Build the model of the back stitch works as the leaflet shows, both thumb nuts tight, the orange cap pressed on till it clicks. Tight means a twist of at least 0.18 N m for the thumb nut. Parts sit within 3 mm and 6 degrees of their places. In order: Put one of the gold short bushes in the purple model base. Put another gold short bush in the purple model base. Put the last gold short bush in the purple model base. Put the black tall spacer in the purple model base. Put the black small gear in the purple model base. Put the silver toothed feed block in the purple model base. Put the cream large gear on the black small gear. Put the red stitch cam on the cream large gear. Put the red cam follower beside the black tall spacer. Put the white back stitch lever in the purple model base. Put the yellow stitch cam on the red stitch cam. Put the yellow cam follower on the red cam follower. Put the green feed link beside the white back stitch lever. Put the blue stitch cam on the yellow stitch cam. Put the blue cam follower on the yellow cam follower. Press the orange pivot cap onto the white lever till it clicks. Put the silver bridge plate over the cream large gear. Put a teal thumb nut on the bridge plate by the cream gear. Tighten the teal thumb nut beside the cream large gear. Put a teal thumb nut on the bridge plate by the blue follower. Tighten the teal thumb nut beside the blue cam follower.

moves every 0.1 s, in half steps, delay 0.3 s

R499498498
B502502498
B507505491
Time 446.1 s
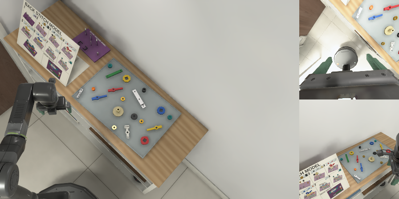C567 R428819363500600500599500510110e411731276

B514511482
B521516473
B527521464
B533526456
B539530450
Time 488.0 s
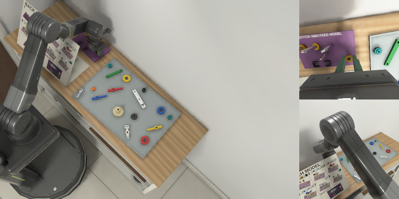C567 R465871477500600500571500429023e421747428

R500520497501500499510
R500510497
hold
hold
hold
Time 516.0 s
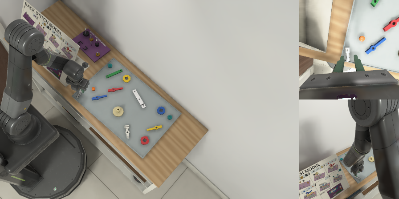C567 R444867412500600500593500464030e415722399

hold
hold
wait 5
R497508500500502500500
R499518501500506500500
R499526501
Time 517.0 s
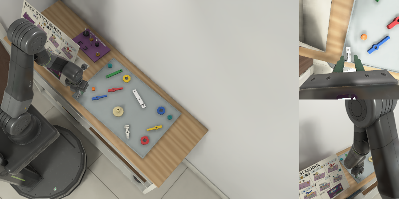C567 R444869412500600500593500464030e416723401

R500530500500504500500
R499526499
R499520499
hold
R499502499
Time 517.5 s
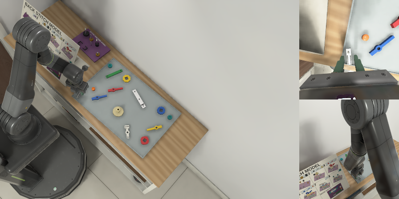C567 R443875412500600499592500461030e419727405

hold
R499500499501500499470
hold
hold
R500498497
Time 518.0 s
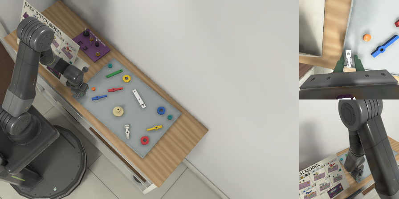C567 R443878412500600500592500461030e420729408

hold
hold
hold
hold
hold
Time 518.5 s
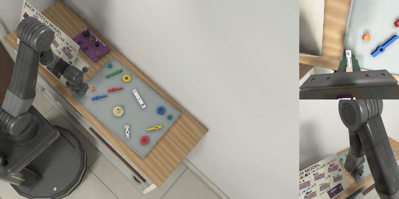C567 R443877412501600500592499461015e420729408

hold
R500486500500502500500
R507472505500508500500
R530464518500520500500
R555464534500534500500
R574474546501542501500
R584484551500546500500
R587490556500546500500
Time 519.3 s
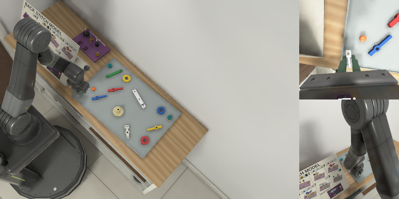C567 R446873414501600500589499454015e419726404

R585492560500546500500
R582492566500548500500
R576492571501548499500
R561490582501548499500
R547490590501548499500
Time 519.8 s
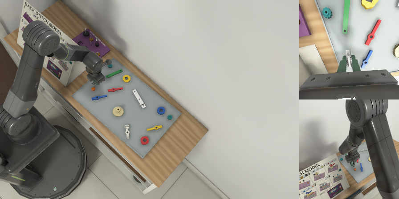C567 R469868428500600500562500422015e427731404

R518488597501546499500
R487488599500546500500
R456490591500548500500
R435492581501548499500
R420492570501548499500
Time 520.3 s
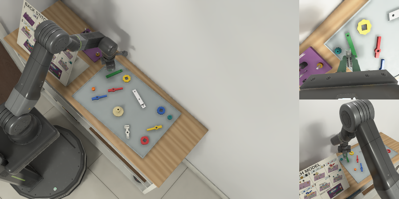C567 R484866451500600500521500402015e432740414

R414492563500548500500
R411492560501548501500
R412494558501548501500
R414498557501546501500
R418504556500544500500
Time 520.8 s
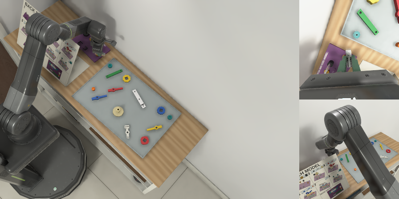C567 R467864473501600499476500403015e420742423

R431520546500542500500
R447534534501536501500
R470538517503524500500
R488530505501512499500
R499516499
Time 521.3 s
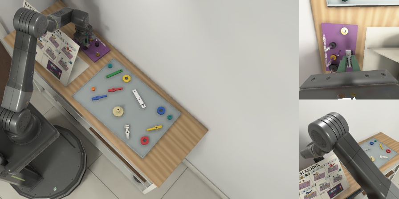C567 R445865489500600499438500422015e408744431

hold
R500498497
hold
hold
hold
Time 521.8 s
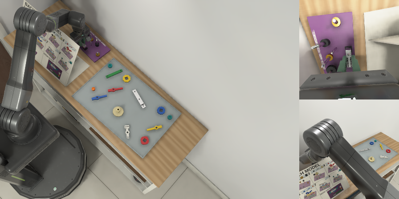C567 R441872492500600500429500429015e406748435

hold
R502496496
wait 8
R499502499
R499504499
R501510499
R501514499
R500510497
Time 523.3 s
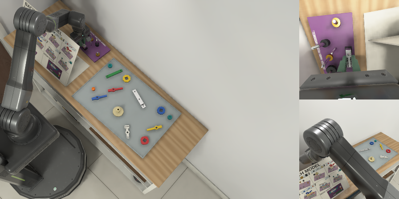C567 R441873492500600500429500429015e406748435

hold
hold
hold
R500500497
R500502497501500501510
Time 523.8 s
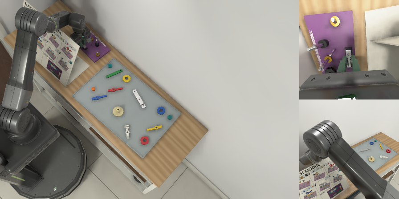C567 R441875492500600500429500429015e407750436

R500502497501500501509
R500500497500500500500
hold
hold
hold
hold
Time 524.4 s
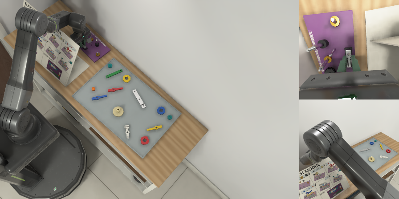C567 R441876492500600500429500429023e407750436

hold
R501484499
R500466497
R505444490
R514430482500498500500
R533436462500496500500
R551454440500494500508
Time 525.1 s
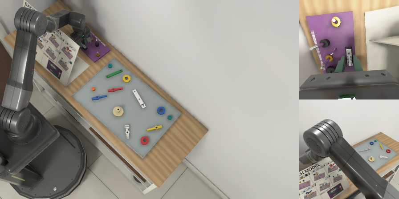C567 R441872492500600500429500429024e407748435

R564474428500494500500
R569490421500496500500
R569500415500496500500
R569500413500494500500
R566500412500494500500
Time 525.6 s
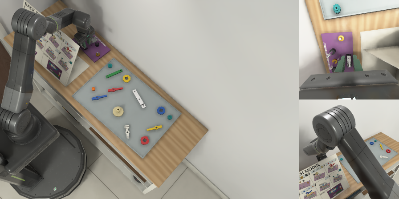C567 R451859480500600500432500427025e411738424

R562500411499494499500
R559500408499496499500
R558500406500496500500
R554500405500494500500
R550502403499494499500
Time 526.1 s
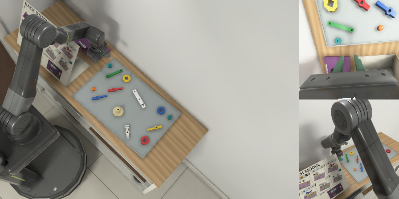C567 R469859457500600501436500423032e421734413

R545502402499496499500
R543500399499496499500
R540500398500494500500
R536502397500494500500
R533502397499494499500
